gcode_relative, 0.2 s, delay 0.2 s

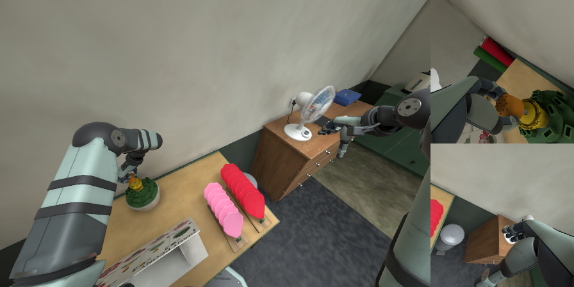R 453 -331 521, 0 0 -100, 100 0 0, 81, tips 13 -10 103, 18 89 104, 3 90 105, -11 90 102. L 477 408 242, -3 5 -100, 57 -82 -6, 29, tips 12 -16 104, 20 -58 106, 5 -57 105, -9 -36 47. Base. Camera 136 3 825, 71 2 -71, 3 -100 0

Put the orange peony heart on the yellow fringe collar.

T2 G91 G1 X-0.3 Y1.2 Z-1.1 A0.0 B0.0 C0.0 S14.1
